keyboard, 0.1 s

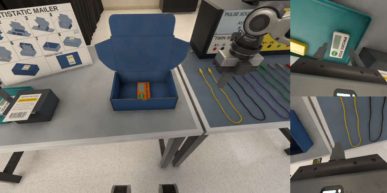R 274 314 324, 0 100 0, 100 0 2, 0. L -586 396 309, 0 100 0, 99 0 14, 68. Base. Head -1 50. Camera 435, 0 76 65, 100 0 0

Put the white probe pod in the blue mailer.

L> f5
